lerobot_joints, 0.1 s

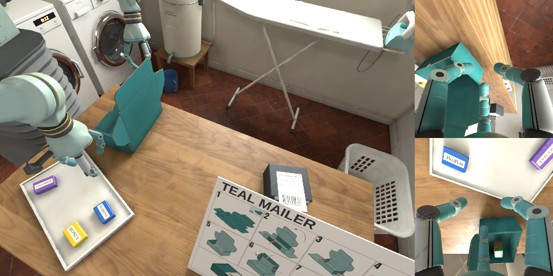R joints 109 41 -116 87 -102 93 58, 552 -281 956, 0 1 -100, -71 71 1, 65, tips 0 -40 147, 35 20 146, -35 20 147. L joints 110 41 -119 101 -89 60 117, 545 162 951, 16 -33 -93, 17 94 -30, 39, tips 0 27 147, 23 -14 146, -24 -13 146. Torso joints 338. Base. Camera 894 -504 1466, -6 58 -81, 98 17 5
{"right_j1.pos": 109.0, "right_j2.pos": 41.4, "right_j3.pos": -116.0, "right_j4.pos": 86.7, "right_j5.pos": -102.2, "right_j6.pos": 92.9, "right_j7.pos": 57.6, "right_grip.pos": 45, "right_thumb_x.pos": 0.0, "right_thumb_y.pos": -39.8, "right_thumb_z.pos": 146.8, "right_index_x.pos": 35.1, "right_index_y.pos": 20.1, "right_index_z.pos": 146.4, "right_middle_x.pos": -35.1, "right_middle_y.pos": 20.3, "right_middle_z.pos": 146.7, "left_j1.pos": 110.3, "left_j2.pos": 41.4, "left_j3.pos": -119.0, "left_j4.pos": 100.8, "left_j5.pos": -89.0, "left_j6.pos": 59.9, "left_j7.pos": 117.0, "left_grip.pos": 27, "left_thumb_x.pos": 0.0, "left_thumb_y.pos": 27.5, "left_thumb_z.pos": 146.5, "left_index_x.pos": 23.4, "left_index_y.pos": -13.9, "left_index_z.pos": 146.3, "left_middle_x.pos": -23.8, "left_middle_y.pos": -13.4, "left_middle_z.pos": 146.2, "t1.pos": 338.2, "forward.pos": 0.0, "left.pos": 0.0, "turn_left.pos": 0.0}

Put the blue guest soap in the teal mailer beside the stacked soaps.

{"right_j1.pos": 105.1, "right_j2.pos": 43.1, "right_j3.pos": -118.1, "right_j4.pos": 74.1, "right_j5.pos": -101.2, "right_j6.pos": 90.9, "right_j7.pos": 37.4, "right_grip.pos": 46, "right_thumb_x.pos": 0.0, "right_thumb_y.pos": -39.9, "right_thumb_z.pos": 146.8, "right_index_x.pos": 35.2, "right_index_y.pos": 20.2, "right_index_z.pos": 146.4, "right_middle_x.pos": -35.2, "right_middle_y.pos": 20.4, "right_middle_z.pos": 146.7, "left_j1.pos": 110.3, "left_j2.pos": 41.4, "left_j3.pos": -119.0, "left_j4.pos": 100.7, "left_j5.pos": -89.0, "left_j6.pos": 59.9, "left_j7.pos": 116.9, "left_grip.pos": 27, "left_thumb_x.pos": 0.0, "left_thumb_y.pos": 28.2, "left_thumb_z.pos": 146.4, "left_index_x.pos": 23.7, "left_index_y.pos": -14.0, "left_index_z.pos": 146.4, "left_middle_x.pos": -23.2, "left_middle_y.pos": -12.9, "left_middle_z.pos": 145.9, "t1.pos": 338.1, "forward.pos": 0.0, "left.pos": 0.1, "turn_left.pos": 0.0}
